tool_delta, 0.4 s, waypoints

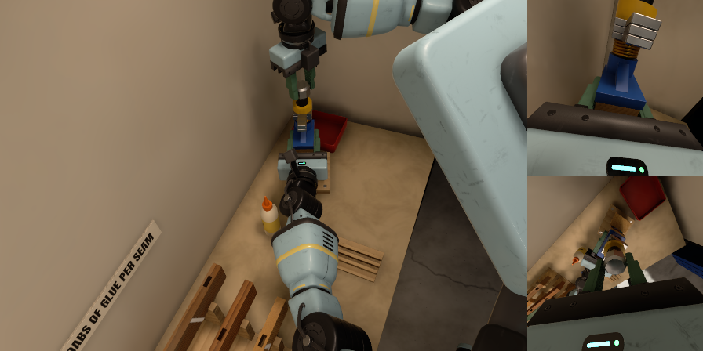R 6 585 689, 1 100 0, 78 -1 62, 37. L 3 729 683, 10 0 100, 100 -1 -10, 48. Base. Camera 903, -10 78 61, 99 13 0

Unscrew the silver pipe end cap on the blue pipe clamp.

R501500498499500498513 L500499499501500500515 B500500500
